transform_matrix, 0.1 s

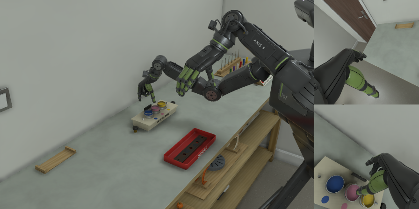R 495 -603 98, -9 16 -98, 56 -81 -18, 50, tips 15 3 126, 20 94 127, 5 41 93, -10 41 66, -21 39 60. L 534 44 450, 0 0 -100, -100 0 0, 96, tips 15 12 123, 21 -106 124, 4 -106 125, -13 -107 122, -28 -104 102. Base. Camera 965 909 885, -29 -84 -46, -95 33 0
right matrix: 0.821 0.563 -0.094 0.495 0.570 -0.806 0.159 -0.603 0.014 -0.184 -0.983 0.098; gripper: 0.050; thumb: 0.015 0.003 0.126; index: 0.020 0.094 0.127; middle: 0.005 0.041 0.093; ring: -0.010 0.041 0.066; little: -0.021 0.039 0.060
left matrix: 0.000 -1.000 -0.002 0.534 -1.000 0.000 0.001 0.044 -0.001 0.002 -1.000 0.450; gripper: 0.096; thumb: 0.015 0.012 0.123; index: 0.021 -0.106 0.124; middle: 0.004 -0.106 0.125; ring: -0.013 -0.107 0.122; little: -0.028 -0.104 0.102
base: 0.000 0.000 0.000

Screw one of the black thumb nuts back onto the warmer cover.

right gripper: 0.071; thumb: 0.015 -0.013 0.123; index: 0.016 0.105 0.124; middle: 0.006 0.042 0.077; ring: -0.010 0.040 0.066; little: -0.021 0.039 0.059
left matrix: 0.000 -1.000 -0.002 0.534 -1.000 0.000 0.002 0.044 -0.002 0.002 -1.000 0.451
